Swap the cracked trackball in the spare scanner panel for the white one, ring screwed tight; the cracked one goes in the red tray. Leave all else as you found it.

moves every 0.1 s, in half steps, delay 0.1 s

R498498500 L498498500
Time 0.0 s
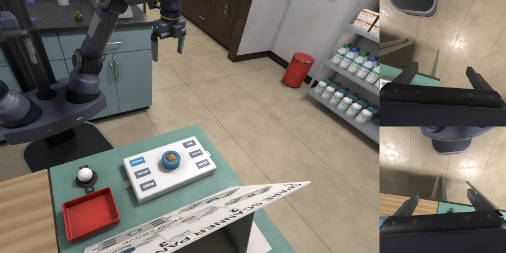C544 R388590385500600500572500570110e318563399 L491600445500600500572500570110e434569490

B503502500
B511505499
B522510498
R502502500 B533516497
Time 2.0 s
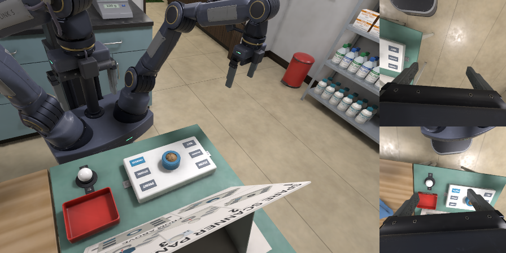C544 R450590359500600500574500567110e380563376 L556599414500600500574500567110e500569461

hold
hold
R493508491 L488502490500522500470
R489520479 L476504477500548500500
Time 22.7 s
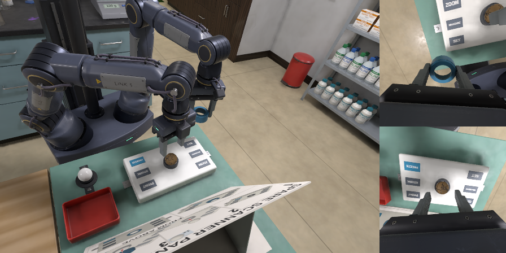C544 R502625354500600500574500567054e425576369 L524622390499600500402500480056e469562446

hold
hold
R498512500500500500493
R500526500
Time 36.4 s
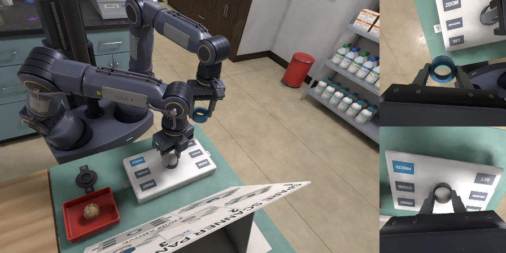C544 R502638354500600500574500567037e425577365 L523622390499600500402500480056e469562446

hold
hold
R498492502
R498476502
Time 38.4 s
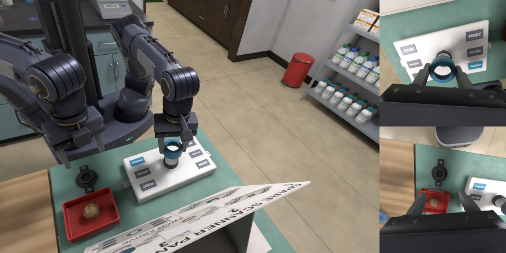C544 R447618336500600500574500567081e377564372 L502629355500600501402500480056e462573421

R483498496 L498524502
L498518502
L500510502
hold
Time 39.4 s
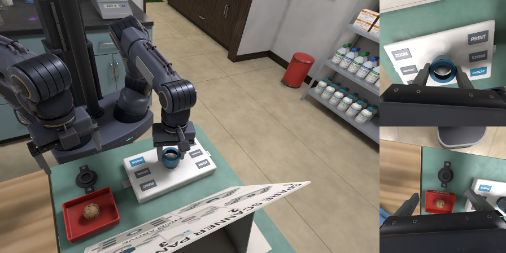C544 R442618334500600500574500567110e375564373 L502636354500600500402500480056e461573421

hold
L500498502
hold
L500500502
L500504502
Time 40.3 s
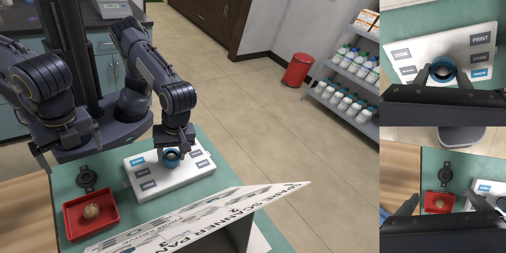C544 R443618334500600500574500567110e375564373 L502637354500600500403500476056e461573420

L501500504500486500500
L499498504500486498500
L497498505500486498500
L496498503500486500500
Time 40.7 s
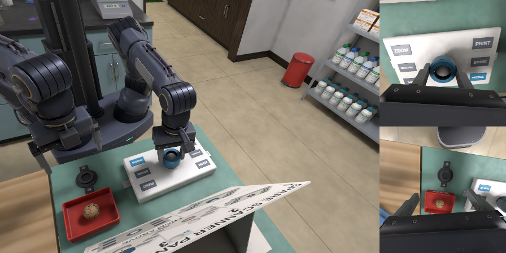C544 R443618334500600500574500567110e375564373 L502637354500600500406500466056e460574420

L498500500500488500500
L500500500500490500500
L500500502500492500500
L501504504500494500500
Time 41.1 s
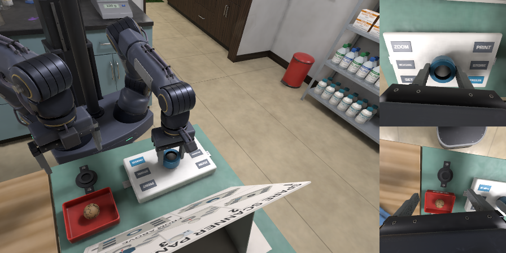C544 R443618334500600500574500567110e375564373 L502638354500600500409500458056e459574419

L501506504
L500506502
L500504502
L499502504500500500500
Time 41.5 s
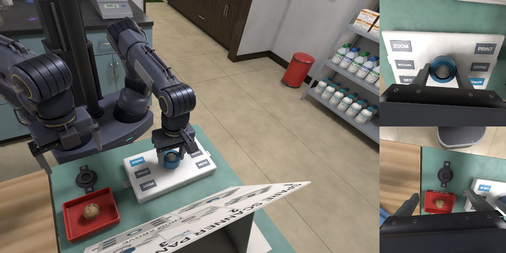C544 R443618334500600500574500567110e375564373 L502639354500600500410500456056e459574419

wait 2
L499502504500524500500
L499502504500550500500
L499502504500576500500e515496506
L499502504500600500500
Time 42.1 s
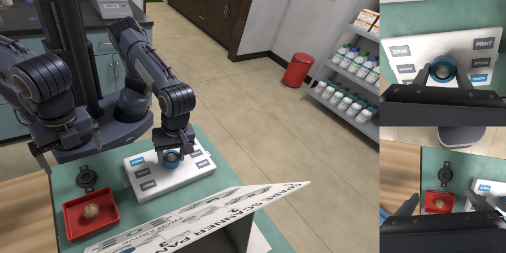C544 R443618334500600500574500567110e375564373 L502639354500600500404500473056e460573420

L499502504500610500500
L499502504500612500500
L499502504500614502500
L499502504500612500500
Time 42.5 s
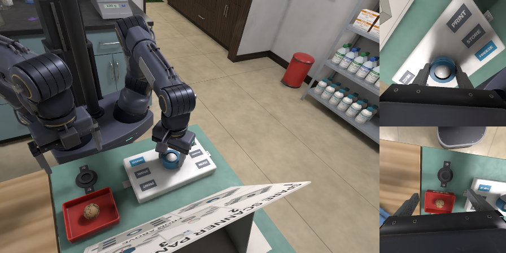C544 R443618334500600500574500567110e375564373 L502639354500600500413500549056e466572423

L499502504500610500500
L499502504500612500500
L499502504500614500500
L499502504500612500500
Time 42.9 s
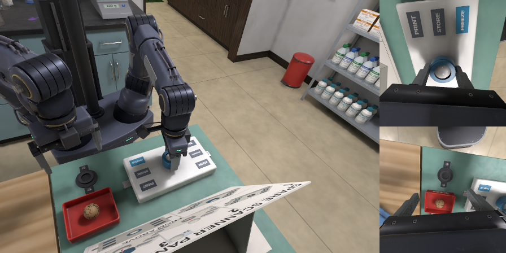C544 R443618334500600500574500567110e375564373 L502639354500600500478500598056e472571426

L499502504500610502500
L499502504500612502500
L499502504500612500500e521502505
L499502504500612500500
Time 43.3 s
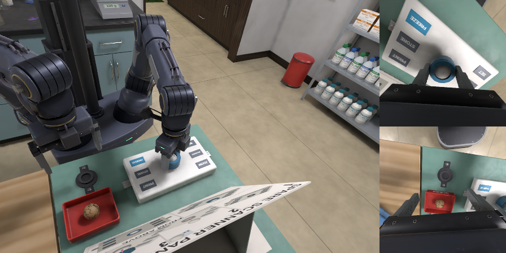C544 R443618334500600500574500567110e375564373 L502639354500600500557500582056e478571428

L499502504500612500500
L499502504502612500500
L499502504502612500500
L499502504500612500500
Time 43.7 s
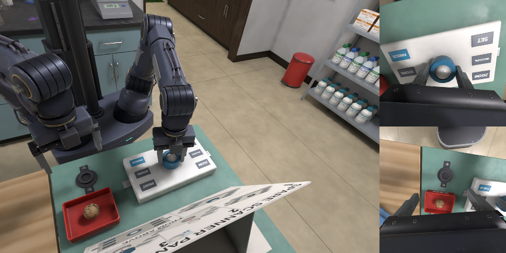C544 R443618334500600500574500567110e375564373 L502639354500600500599500512056e483571429

L499502504500612500500
L499502504500610500500
L499502504500612500500
L499502504500612500500
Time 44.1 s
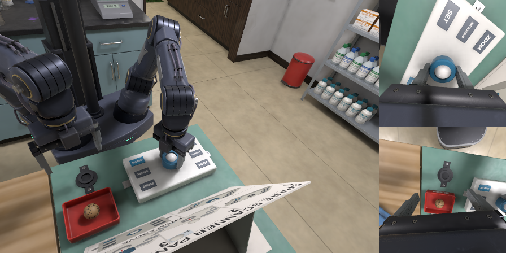C544 R443618334500600500574500567110e375564373 L502639354500600500576500435056e488573431

L501502504500610500500
L501502504500610500500
L501502504500612500500
L501502504500610500500e516506502
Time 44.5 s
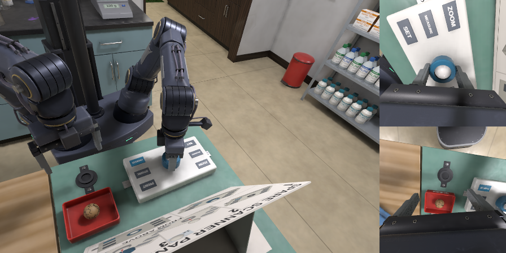C544 R443618334500600500574500567110e375564373 L502639354500600500501500400056e493574432

L501502504500610500500
L501502504500610500500
L501502504500596500500
L499502504500580500500
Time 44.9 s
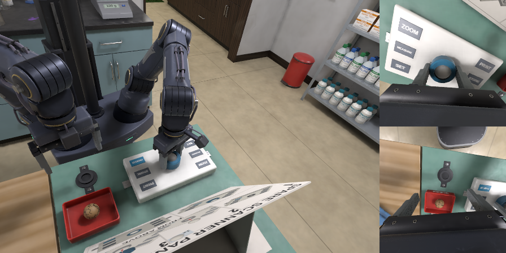C544 R443618334500600500574500567110e375564373 L502639354500600500428500431056e497576432

L499502504500548500500
hold
hold
hold
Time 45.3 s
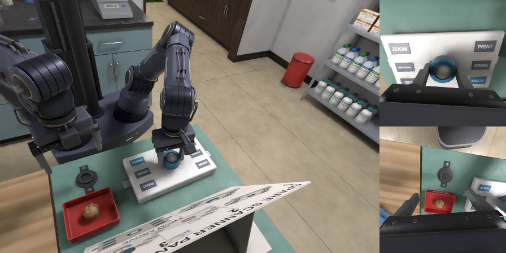C544 R443618334500600500574500567110e375564373 L502639354500600500407500462056e499577432

L500498502
hold
hold
hold
L500498502500500500511
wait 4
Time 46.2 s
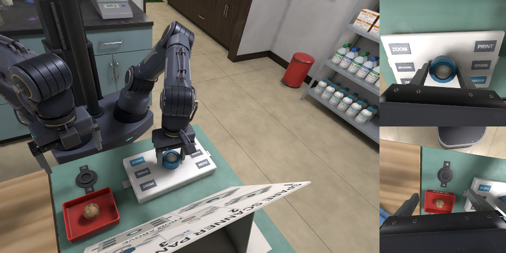C544 R443618334500600500574500567110e375564373 L503639354500600500407500463067e499577432

hold
L498500502500484500500
L498502502500444500500
L498502502500412500500
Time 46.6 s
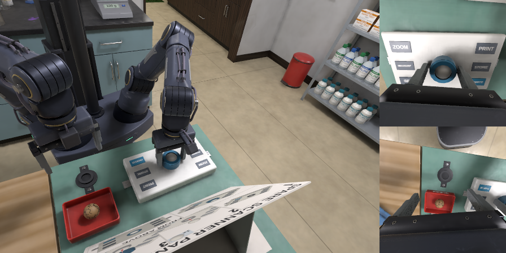C544 R443618334500600500574500567110e375564373 L503639354500600501412500453067e499577432

L498500502500398500500
L498498502500398500500
L500498502500398500500
L500498502500398498500
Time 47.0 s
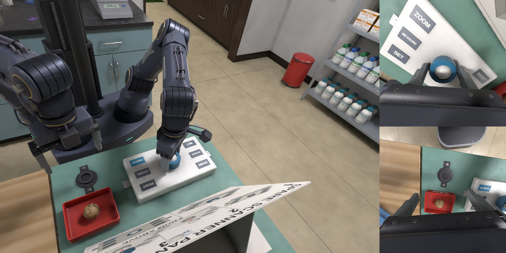C544 R443618334500600500574500567110e375564373 L502640354500600501468500405067e495575432

L500498502500396498500
L498498502500396500500
L500498502500398500500
L500498502500396500500
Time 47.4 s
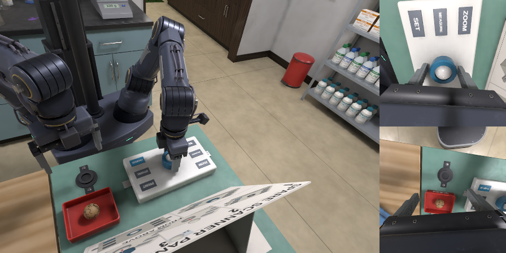C544 R443618334500600500574500567110e375564373 L502640354500600500545500411067e491573431

L498498502500398500500
L498500502500398500500
L500500502500396500500
L500498502500396500500
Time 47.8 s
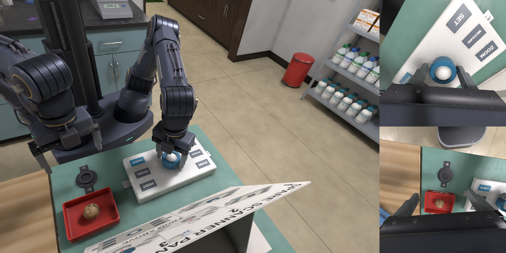C544 R443618334500600500574500567110e375564373 L502640354500600500595500468067e487572431

L500498502500396500500
L500500502500396500500e472496490
L498500502500398500500
L498498500500398500500
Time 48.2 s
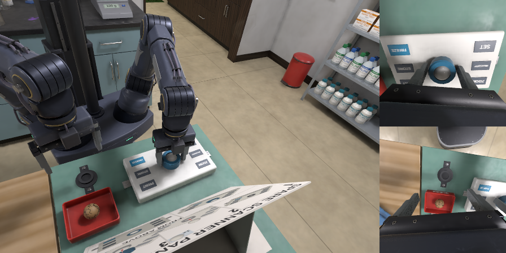C544 R443618334500600500574500567110e375564373 L503640354500600500589500545067e482571429

L500498502500398500500
L500498502500398500500
L498498502500398500500
L498500502500396500500
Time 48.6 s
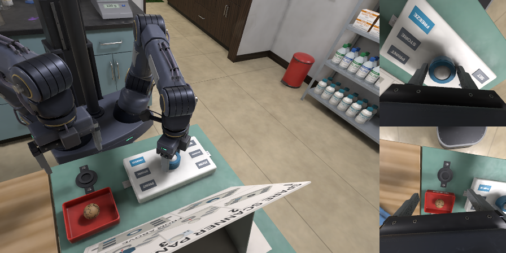C544 R443618334500600500574500567110e375564373 L502640354500600500531500595067e477571427

L500500502500398500500
L500500502500398500500
L498498502500396500500
L498498502500396500500
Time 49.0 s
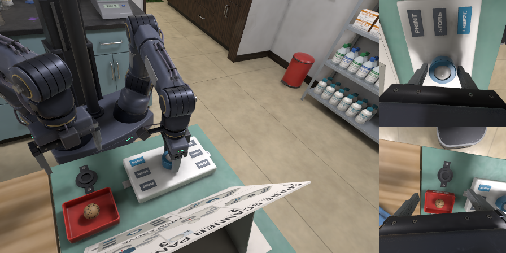C544 R443618334500600500574500567110e375564373 L502640354500600500455500589067e471571425

L500498502500396500500
L500498502500396500500e469508482
L500498502500396500500
L500500502500398500500
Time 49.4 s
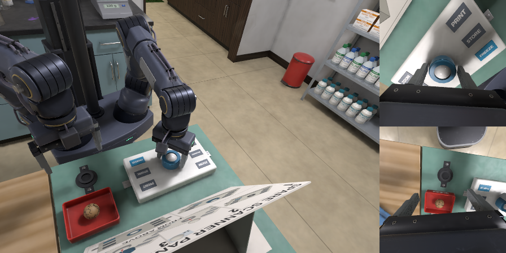C544 R443618334500600500574500567110e375564373 L502640354500600500405500531067e465572423

L500500502500396500500
L498500502500412500500
L498498502500454500500
hold
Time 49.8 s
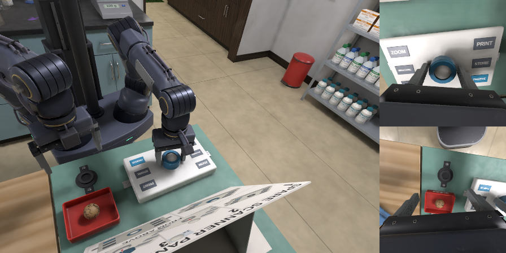C544 R443618334500600500574500567110e375564373 L502640354500600500406500465067e460574420

hold
L500498502500500498479
hold
hold
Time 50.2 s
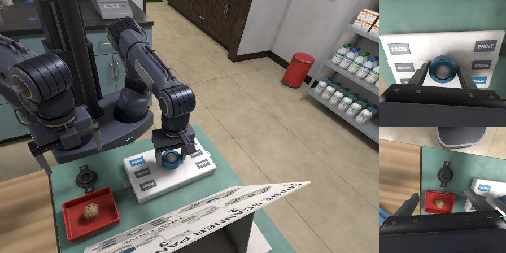C544 R443618334500600500574500567110e375564373 L502640354500600500407500463067e459574419

hold
hold
hold
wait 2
L500500502500526502500
